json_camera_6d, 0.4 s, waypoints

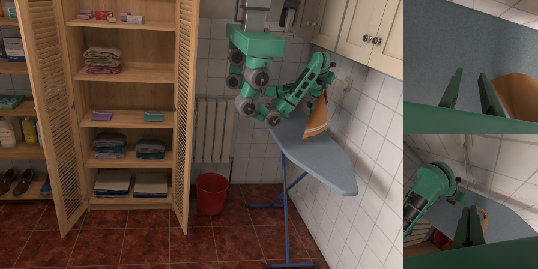R 709 -263 1707, 43 47 77, 71 35 -61, 2. L 716 -90 1952, -6 90 44, 9 45 -89, 33. Base. Camera 1705, 6 -89 -44
{"right": {"position": [0.709, -0.263, 1.707], "rotation": [0.554, -0.812, 0.183, 0.713, 0.349, -0.609], "gripper": 0.002}, "left": {"position": [0.716, -0.090, 1.952], "rotation": [0.994, 0.014, 0.106, 0.089, 0.445, -0.891], "gripper": 0.033}, "base": [0.000, 0.000, 0.000]}

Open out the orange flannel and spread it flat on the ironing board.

{"right": {"position": [0.709, -0.263, 1.707], "rotation": [0.553, -0.812, 0.185, 0.714, 0.348, -0.607], "gripper": 0.000}, "left": {"position": [0.716, -0.090, 1.952], "rotation": [0.993, 0.009, 0.115, 0.098, 0.451, -0.887], "gripper": 0.033}, "base": [0.000, 0.000, 0.000]}
